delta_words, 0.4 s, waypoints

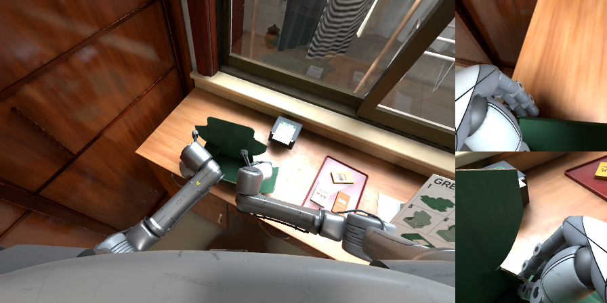R 113 771 408, -28 79 54, 96 21 20, 0, tips 17 42 133, 25 55 135, 6 56 134, -12 53 131. L -116 753 402, 40 82 40, 87 -48 10, 52, tips 13 -17 134, 25 -81 135, 7 -89 135, -12 -86 132. Base. Head 2 58. Camera 815, 0 85 53, 100 0 0

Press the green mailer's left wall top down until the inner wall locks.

R down 3 tipaway 0t497540478i494476486m500496498r501491496 L right 4 down 4 away 8 tipnear 2 ccw 1 tipleft 5 close 44t504458487i498525494m500517496r500510498 B500500500
